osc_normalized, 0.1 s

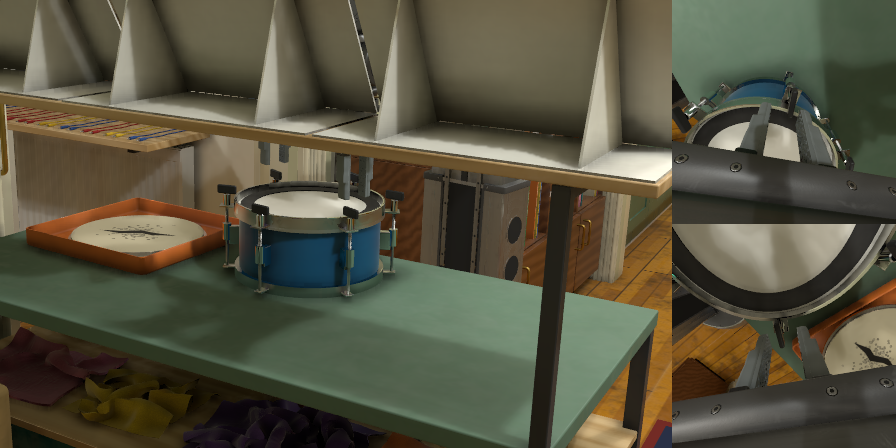R 421 -120 1006, 0 0 -100, 96 -26 0, 30. L 517 149 1006, -1 0 -100, 96 -27 -1, 30. Base. Camera 1732 1101 1386, -75 -61 -27, -64 77 3

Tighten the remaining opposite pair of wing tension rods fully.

[-0.001, -0.006, 0.001, 0.000, 0.000, 0.000, 0.45, 0.007, 0.007, -0.003, 0.000, 0.000, 0.000, 0.46, 0.000, 0.000, 0.000]
